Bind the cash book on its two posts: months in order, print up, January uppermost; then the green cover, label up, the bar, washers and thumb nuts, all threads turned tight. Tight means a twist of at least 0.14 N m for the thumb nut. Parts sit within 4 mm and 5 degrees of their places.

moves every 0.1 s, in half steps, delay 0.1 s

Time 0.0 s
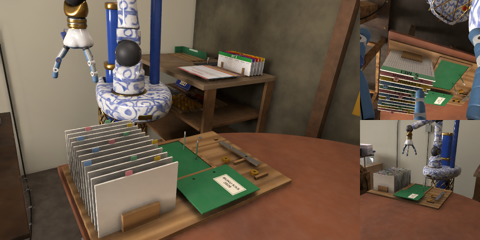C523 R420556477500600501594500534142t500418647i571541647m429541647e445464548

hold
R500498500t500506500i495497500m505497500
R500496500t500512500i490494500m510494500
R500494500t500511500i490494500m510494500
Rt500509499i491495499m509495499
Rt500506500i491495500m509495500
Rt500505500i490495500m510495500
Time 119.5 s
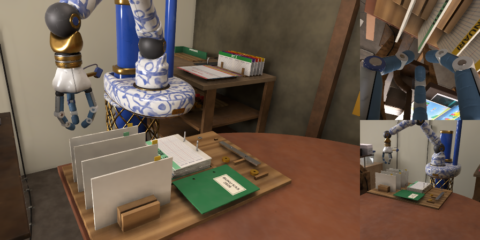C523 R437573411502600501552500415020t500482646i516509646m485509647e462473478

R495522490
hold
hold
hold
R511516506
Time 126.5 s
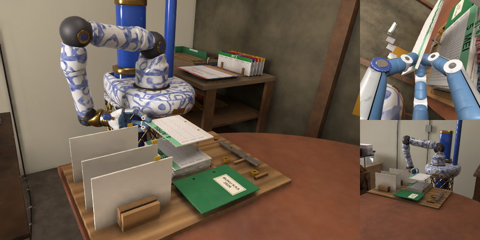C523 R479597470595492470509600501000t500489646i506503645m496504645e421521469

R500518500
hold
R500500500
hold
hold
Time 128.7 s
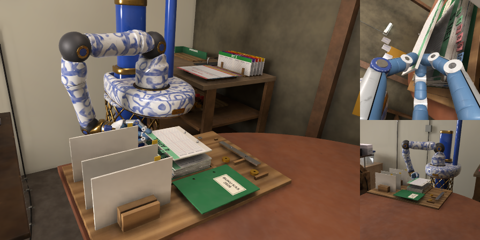C523 R479607470594494468507600500000t500489646i506503645m496504645e420533469

R502496501497500516500t500518489i478487482m521487483
R502496501497500516500t500506497i492495495m508495495
R500498500498498512500t500499500i500501500m500501500
R500502500498498506500t500499500i501501500m499501500
R500504500499500502500t500499500i501501500m499501500
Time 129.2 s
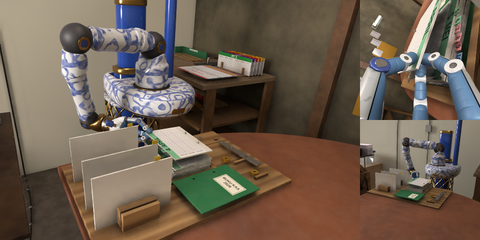C523 R479606470595504468495600498003t500487646i507505646m494505646e421526468

Rt500498499i502500499m499501499
Rt500494500i506503500m494503500
Ri507503500m493503500
Rt500497500i507503500m492503501
Rt500501500i506502501
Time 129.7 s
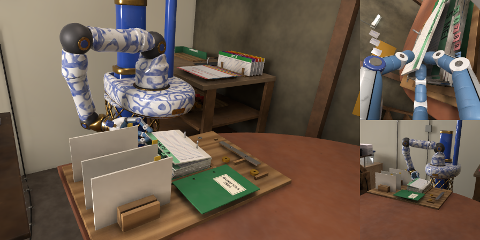C523 R479607470595504468495600498016t500481646i513508646m489508645e421526468

R497500501t500501500i504502501
R490500503i503501501
R481498506
R471496511i500499500
R463484515499500502500i498499499
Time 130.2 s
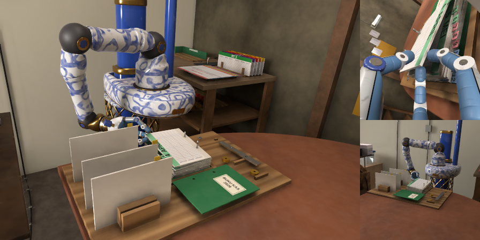C523 R476607471595504468495600498022t500482646i518510647m485510646e421526469

R458470517497502503500
R460438512494504504500i498499500
R464408507491504508500
R470390496489502513500
R474386485484500516500
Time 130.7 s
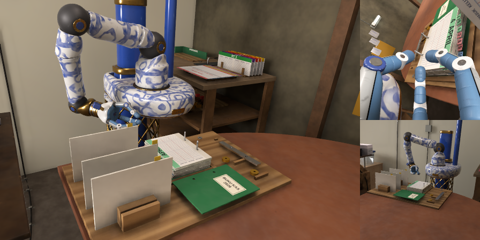C523 R466592474593508465489599493020t500482646i516509647m484509646e419513474

R480408466480488521500e561388521
R489438446474474525500
R494466424471462528500
R497480416470456532500
R498488413469454534500
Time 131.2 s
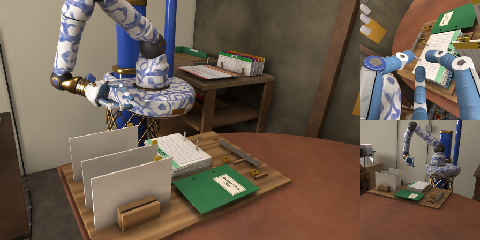C523 R462575462595523481472591469020t500482646i515509647m484509646e433487478

R503490412469454534500
R501490411469454536500
R502490414469454536500
R502488414469454536500
R502490414469454534500
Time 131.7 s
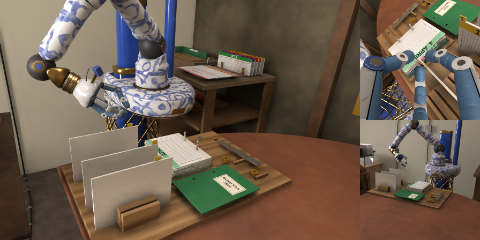C523 R462573440585552511468567433020t500482646i515509647m484509646e447482474

R501490416469454534500
R503492417469454536500
R503490417469454536500
R503490417469452536500
R503492418469452536500
